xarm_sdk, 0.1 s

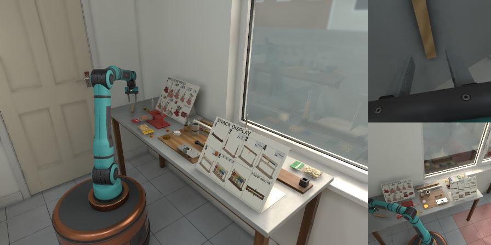R 349 683 68, -1 11 -99, -99 17 3, 46. Base. Camera 159 -1375 779, 28 86 -42, 95 -31 -2
arm.set_servo_cartesian([348.8, 683.2, 68.5, 178.1, 6.1, -99.8])
arm.set_gripper_position(354)
base.move(0.0, 0.0, 0.0)

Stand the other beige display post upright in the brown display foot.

arm.set_servo_cartesian([343.3, 643.8, 107.7, 176.1, 18.1, -98.8])
